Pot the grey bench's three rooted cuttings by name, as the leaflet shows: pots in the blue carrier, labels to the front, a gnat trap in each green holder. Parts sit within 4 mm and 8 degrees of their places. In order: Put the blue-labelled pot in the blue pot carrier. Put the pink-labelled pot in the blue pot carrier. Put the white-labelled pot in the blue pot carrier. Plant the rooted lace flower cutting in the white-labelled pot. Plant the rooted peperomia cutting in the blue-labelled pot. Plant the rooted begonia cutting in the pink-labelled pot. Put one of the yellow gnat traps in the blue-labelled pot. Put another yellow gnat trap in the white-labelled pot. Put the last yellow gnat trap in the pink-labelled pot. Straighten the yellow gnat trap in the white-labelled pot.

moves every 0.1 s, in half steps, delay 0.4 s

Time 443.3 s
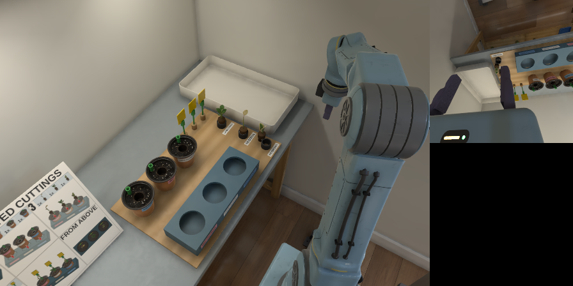C551 R569664403500600499445499417072e556585328

hold
B500497500
B500488500
B500475500
B500463500
B500454500
B500446500
B500441500
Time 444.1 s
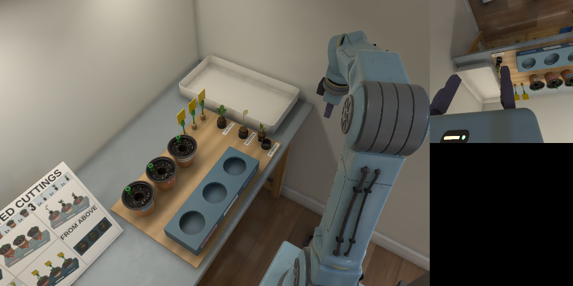C551 R571664405500600500445500417072e557585330

B500439500
B500439500
B500441500
B500446499
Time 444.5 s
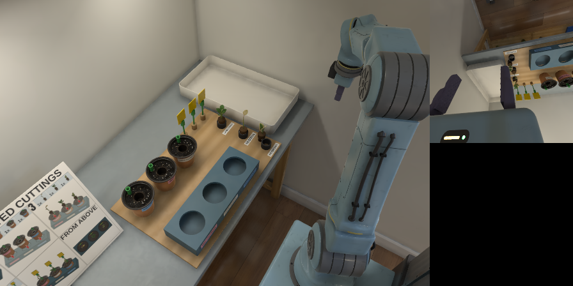C551 R583664424500600500445499417072e567585346

B500454499
B500464500
B500474500
B500485500
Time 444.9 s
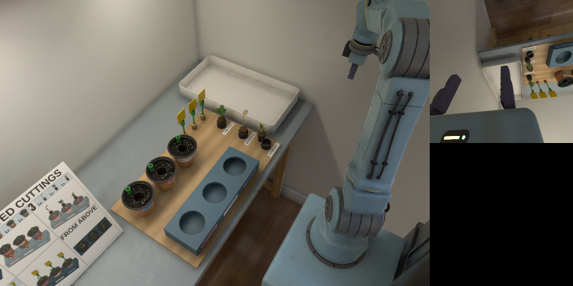C551 R597664446500600499445499417072e582585368

hold
hold
hold
hold
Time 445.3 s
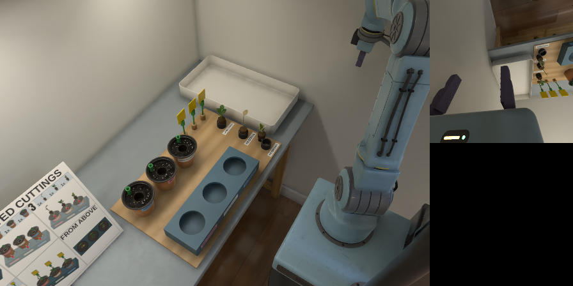C551 R606664458500600499445499417072e592585383

hold
hold
R500502500
R500512500e500512500
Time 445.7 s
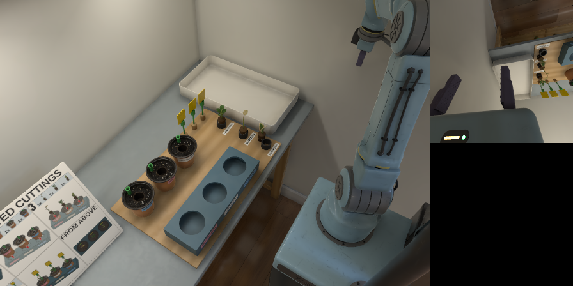C551 R606664458500600499445499417072e592585383

R500526500e500528500
R500540500e500540500
R500548500e499542502
R500550500e500542504
R500546500e501542503
R500544500e500542500
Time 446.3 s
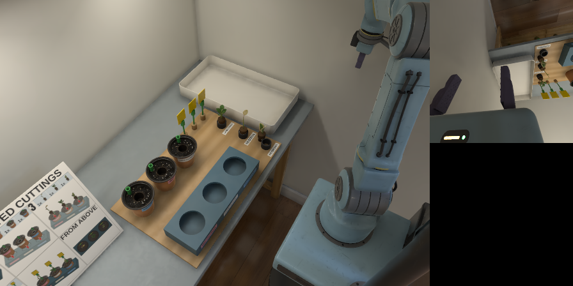C551 R606667458500600499445499417072e592588384

R500542500e500542500
R500540500e500542500
R500540500e500540500
R500540500e500540500
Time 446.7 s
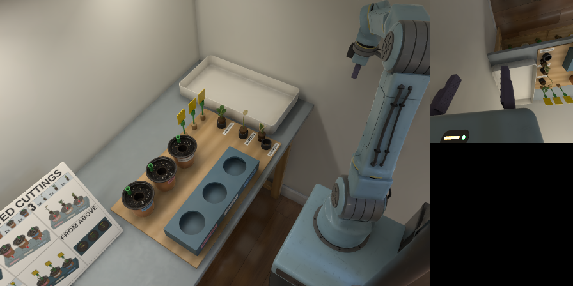C551 R606678458500600499445499417072e592597384

R500538500e501540498
R500538500e501540498
R500534500e499540497
R500522500e500534496
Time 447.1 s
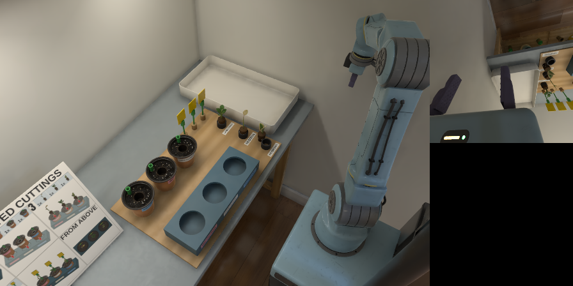C551 R606687458500600499445499417072e592606384

R500508500
hold
hold
hold
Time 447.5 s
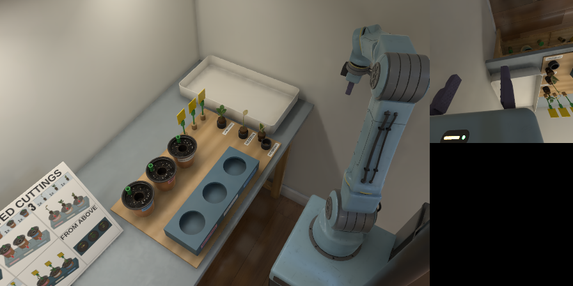C551 R606695458500600499445499417072e592615384

hold
R491502495500500500460
R481504488502498501460
R465504480503496499460
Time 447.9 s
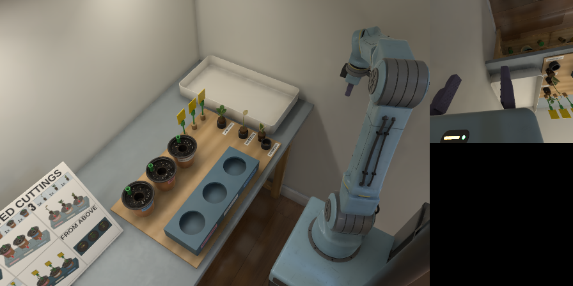C551 R606696458500600499445499417072e592617384

R451506471503496499461
R430508458504492500500
R415508448507490498500
R404510444509490499500
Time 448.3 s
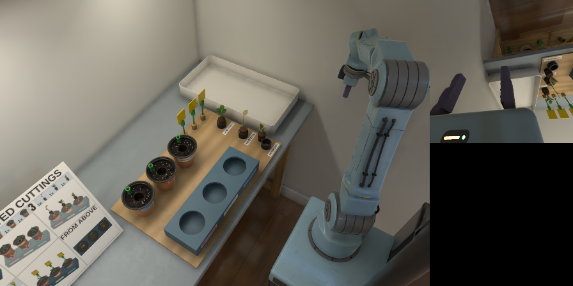C551 R603697457500600500446500416057e592617382

R397512439511488500500
R396512436511486500500
R395510438511484500500
R393512437511484498500
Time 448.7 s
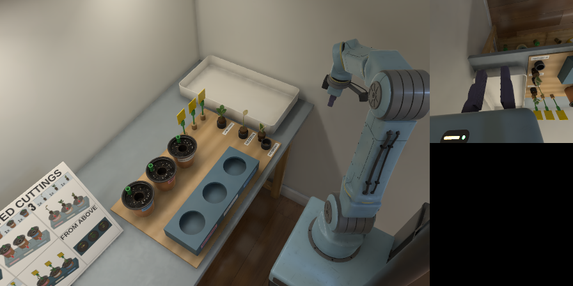C551 R587698447501600504451504413024e588615372

R395512438511484498500
R397510439511484500500
R395512438511482500500
R393512437511482498500
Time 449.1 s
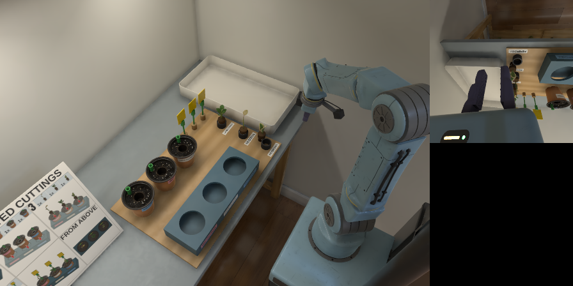C551 R564701433501599513461512409024e587614359

R393512437513482499500
R393512437513482501500
R393512437513482501500
R393512437511482498500
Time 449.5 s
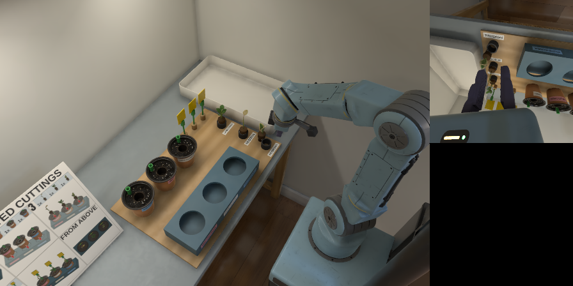C551 R542704419500598522473521406024e586614353

R395512438511482498500
R393512437513482501500
R393512437513484501500e427520577
R395512438511484498500
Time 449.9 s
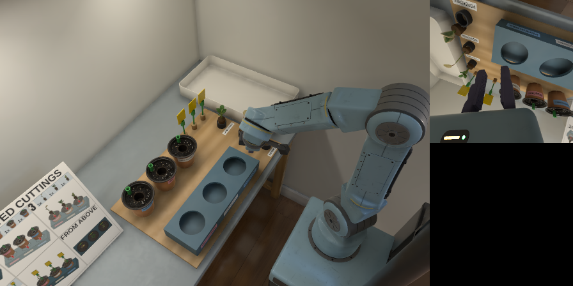C551 R519706406498595532486531406024e582614357

R396514441511484498500
R393514437511484500500
R393514437511484500500
R395514438511484498500
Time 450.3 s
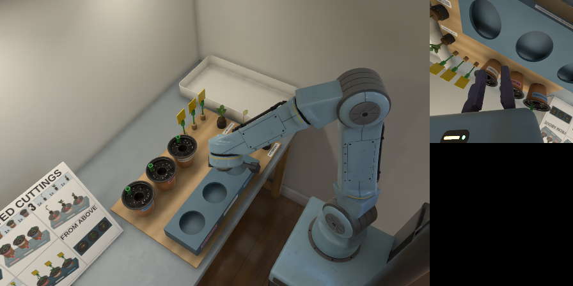C551 R495708392494591541499541409024e569617372

R397516439511484498500
R398516443511486500500e404556478
R402514447509488499500e412556473
R411514453506490500500e425552467
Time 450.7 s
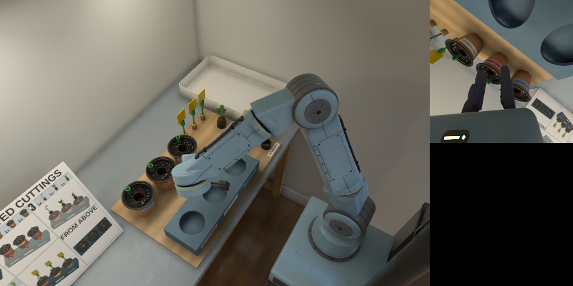C551 R472711378490588547511548413024e547625380

R422514457506492500500e436548465
R439514470506494500500e451542471
R452514479504494501500
R469512490502496501500
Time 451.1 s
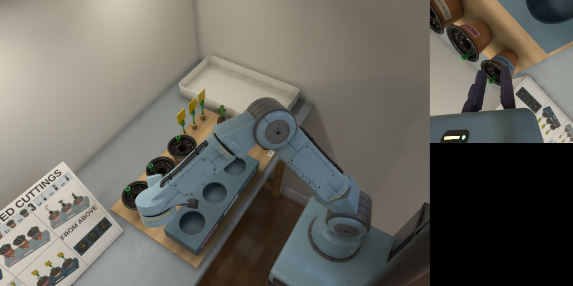C551 R450714366486584552520554418024e526637375

R482510497
hold
R497502501
R499500502
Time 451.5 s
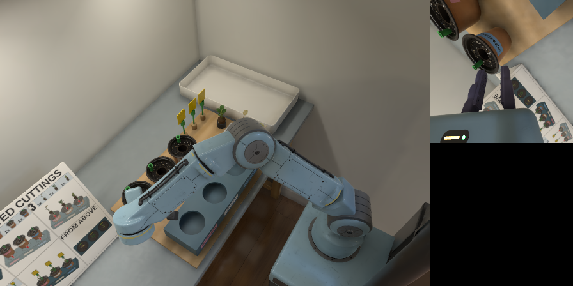C551 R438717359484582555523557421024e514646368

hold
hold
R500506504
R499512513501500498500
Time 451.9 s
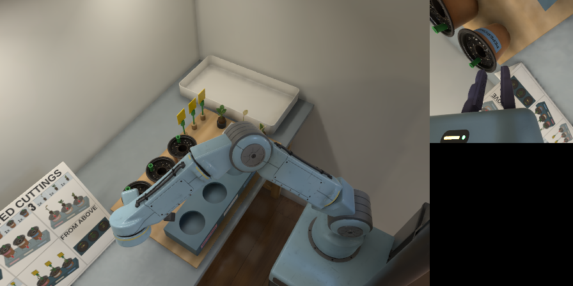C551 R436718359483582555524557422024e512648367

R498522523501500496500
R496530528501500496500
R496532528
R496526522
R496516516
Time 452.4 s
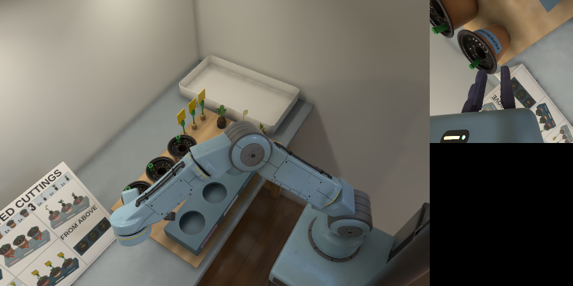C551 R436720361484582555524557422024e512649368

R496508509
R498504506
hold
hold
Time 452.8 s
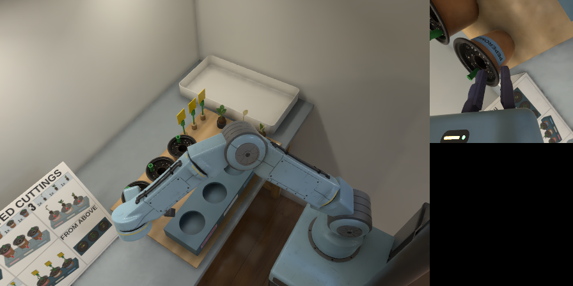C551 R435726366485582555525557422024e510652371

hold
hold
hold
R499498497
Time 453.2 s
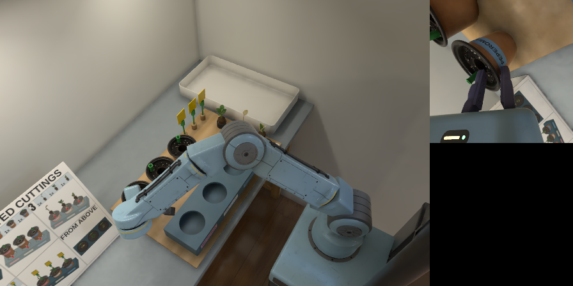C551 R435727368485582555525557422024e510652372

hold
hold
hold
R500500500500500500476
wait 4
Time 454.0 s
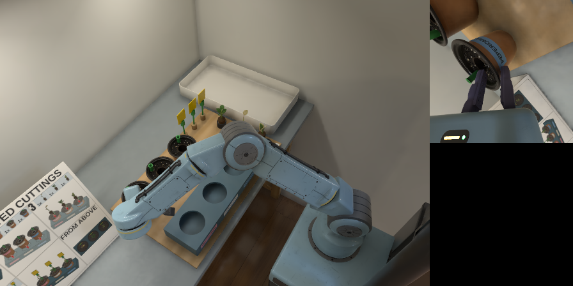C551 R434727367485582555525557422024e510652371

hold
R500496500
R500488500
R504470500
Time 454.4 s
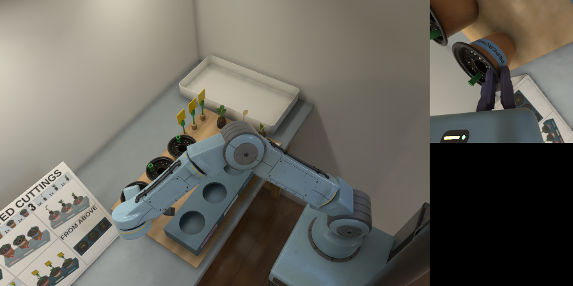C551 R434727367485582555525557422008e510652371

R511452494502502501500
R530444484
R558446471500504500500e546450496
R589452470500506500500e561442502
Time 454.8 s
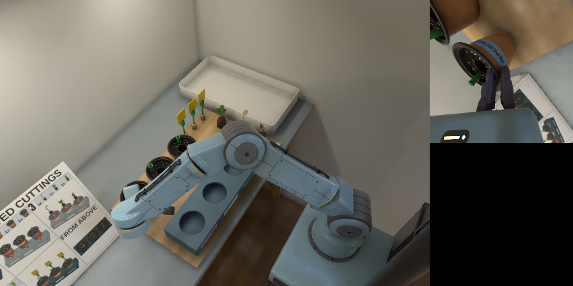C551 R435725367485582555525557422008e510652371

R607464477500506500500
R618476490500506500500
R621484504501506498500
R621488519501508498500
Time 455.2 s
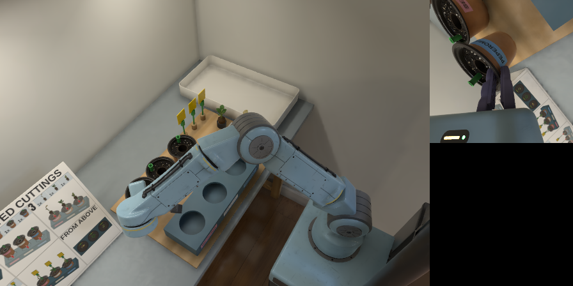C551 R444714363486582556523557421008e517644370

R619492535501508498500
R614494550500508500500
R609496563500508500500
R596498573501506498500
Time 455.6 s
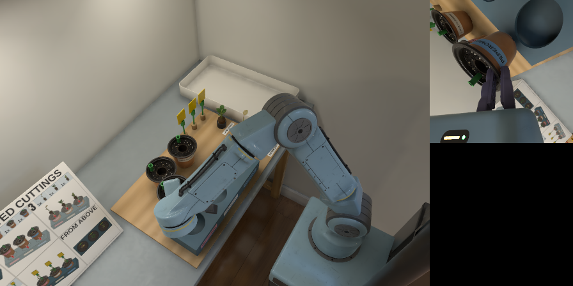C551 R470709362489582556519557420008e535630370

R584502584501506498500
R568504586500506500500
R550504581500504500500
R535506571503504499500
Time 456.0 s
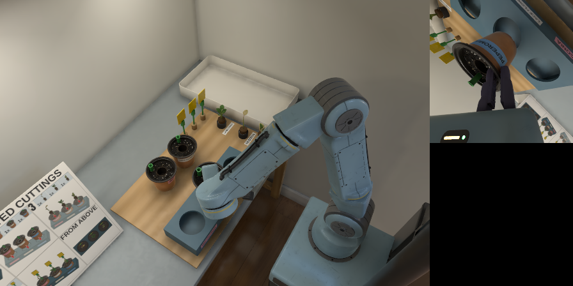C551 R494708374492582557515557419008e557619369

R523510556
R512512541
R505510526500502500500
R500508511
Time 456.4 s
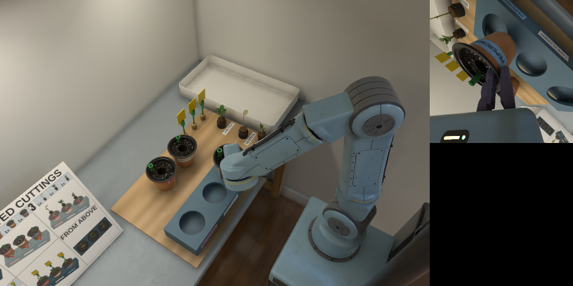C551 R507709392494583556512556418008e572615364

hold
hold
hold
R501504503499504502500
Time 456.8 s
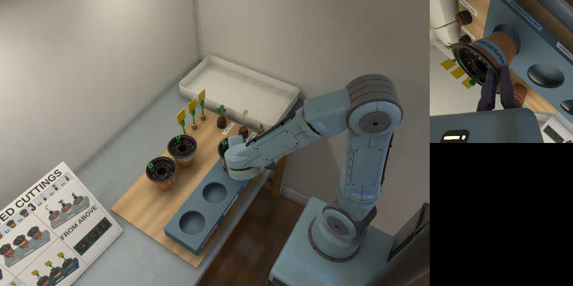C551 R509712400495582556511557418008e573615366

R505514504499506504500
R503526503497508503500
R502534501497508501500
R500534500
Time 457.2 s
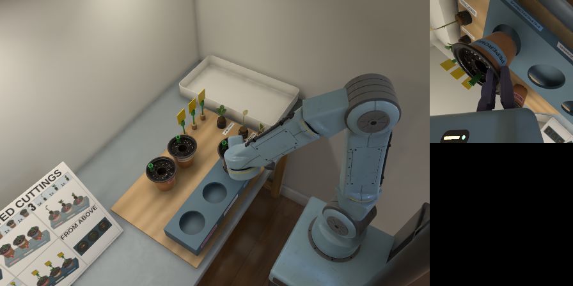C551 R509712400495582556510557418008e572616366

R500528500e478508528
R500522500
R500518500
R501512498
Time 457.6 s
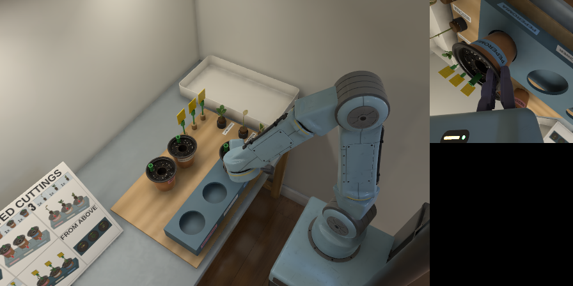C551 R510718401497583555505555417008e568617370

R500506500
R500502500
hold
hold
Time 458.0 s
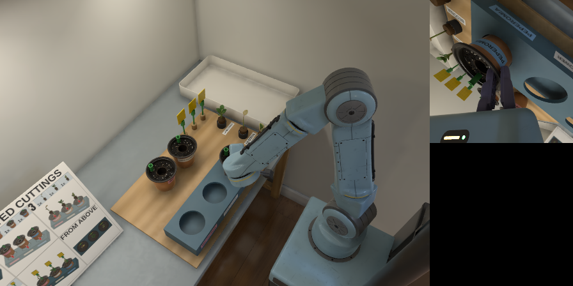C551 R510723401497583555505555417008e564618375

R500500500499500502516
hold
R500500500500500500500
hold
R500498500
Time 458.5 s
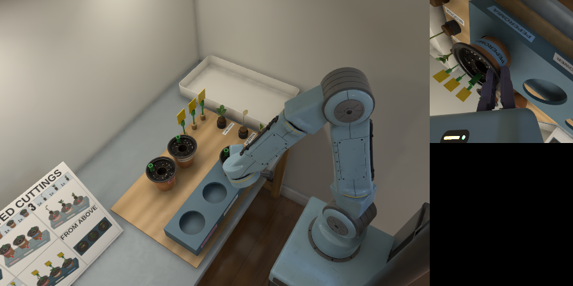C551 R510724401497583555505555417008e563619375

R500494494
R501484485
R502466473
R498452465500498500500
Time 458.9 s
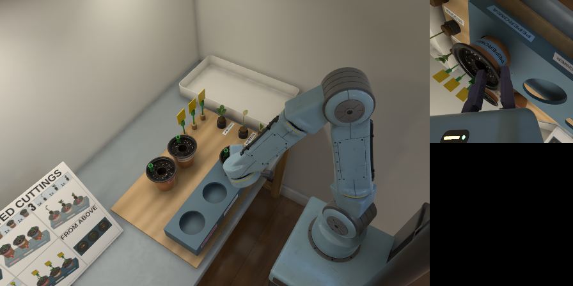C551 R510724401497584555505555417024e564618375

R472454461500492500500
R439464464501484498500
R406480470501474498500
R383492474502466501500
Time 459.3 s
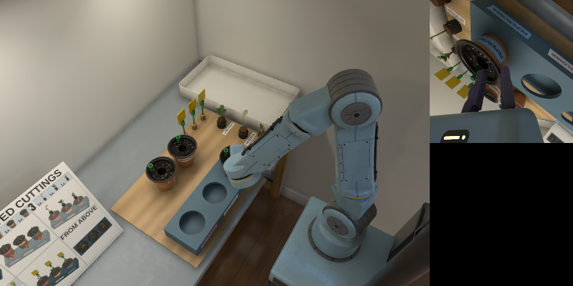C551 R510720398497584555505555417024e567617371

R375502480502464501500
R376508482502464501500
R389510487500470500500
R402512492499474502500
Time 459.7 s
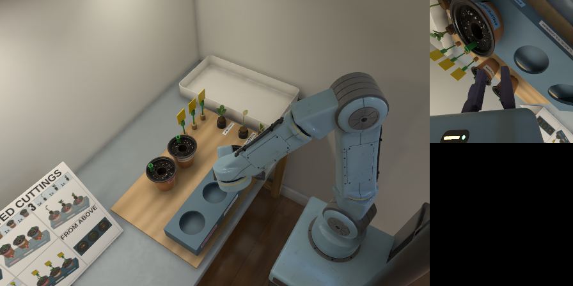C551 R498712390491583554515555418024e565617370

R422514498501480503500
R443516504502488501500e457528522
R464516505500492500500
R482514508499496502500
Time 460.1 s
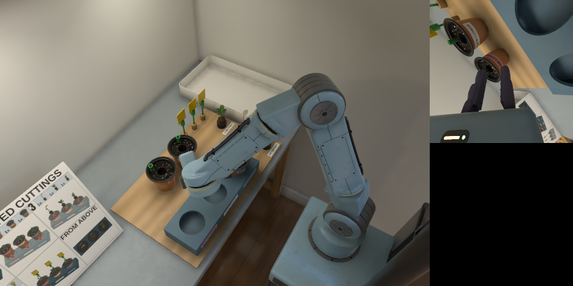C551 R472713386478583551536556425024e548624379

R494506504
hold
hold
hold
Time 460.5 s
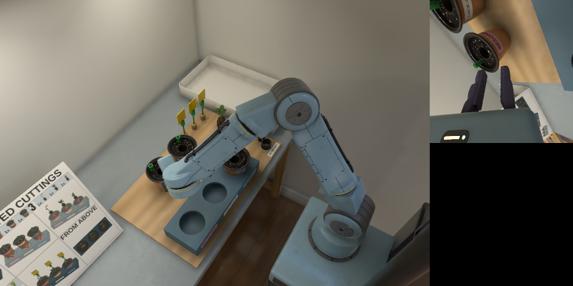C551 R458716386472583548544556429024e538631383

R497508503
R495516509503500499500
R490528515
R486536520503500499500
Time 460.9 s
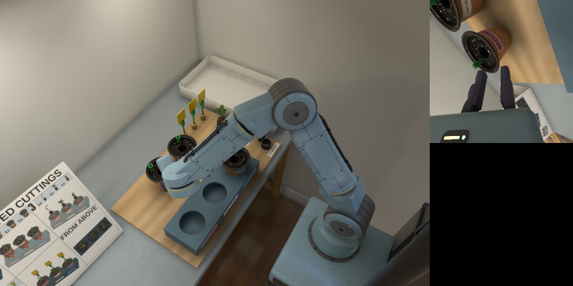C551 R458717386471583548543556430024e538631384

R485534522
R486526518
R491518513
R494512510
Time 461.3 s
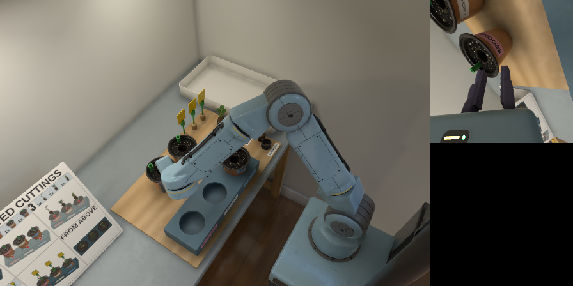C551 R456721389472582549544557430024e535633384

hold
hold
hold
R500500500500500500476
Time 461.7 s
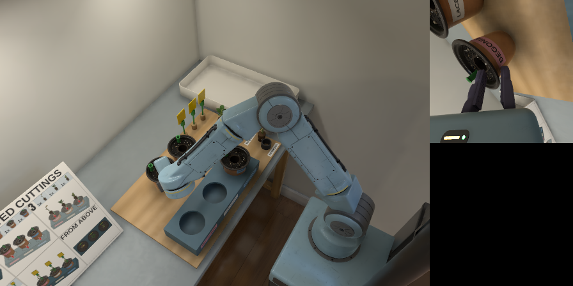C551 R453727392472582550544557431024e531637387

hold
hold
hold
hold
hold
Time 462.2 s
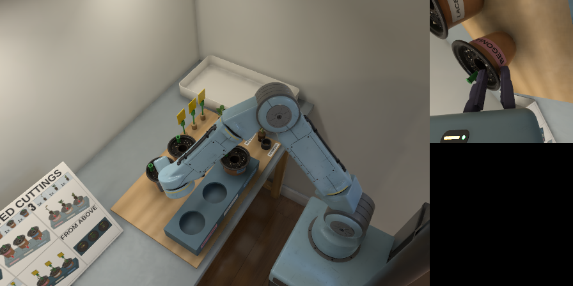C551 R453727393472582550544557431018e531637387

R500496500
R500488500
R501470496
R505452491500504500500
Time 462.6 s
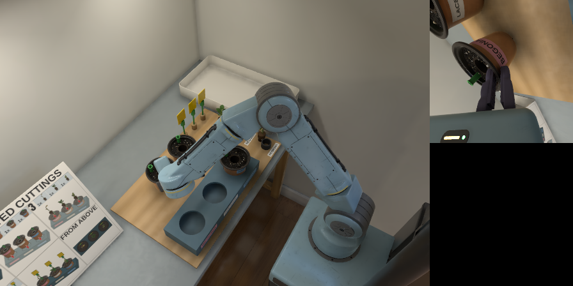C551 R453727393472582550544557431008e531637387

R515440473502510501500
R525438447502516501500
R537442422501522498500
R545452406501526498500e515480450
